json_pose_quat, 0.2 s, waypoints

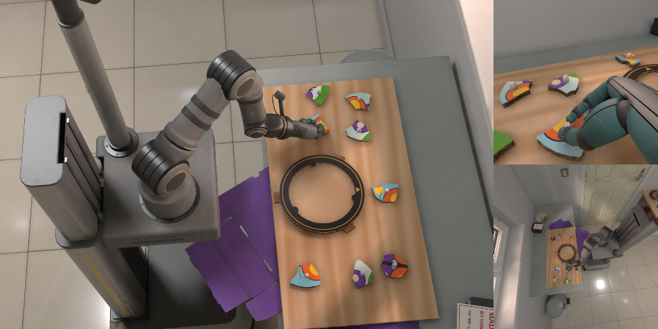R 461 239 798, 46 57 -67, 77 -63 -1, 3, tips 13 27 104, 13 48 105, 5 37 61. Base. Camera 247 -712 2503, 0 44 -90, 100 -7 -3
{"arm": {"position": [0.461, 0.239, 0.798], "rotation": [0.175, -0.827, -0.391, -0.363], "gripper": 0.003, "thumb": [0.013, 0.027, 0.104], "index": [0.013, 0.048, 0.105], "middle": [0.005, 0.037, 0.061]}, "base": [0.000, 0.000, 0.000]}

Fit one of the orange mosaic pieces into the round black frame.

{"arm": {"position": [0.461, 0.239, 0.805], "rotation": [0.175, -0.827, -0.391, -0.364], "gripper": 0.000, "thumb": [0.013, 0.032, 0.104], "index": [0.014, 0.043, 0.105]}, "base": [0.000, 0.000, -0.001]}
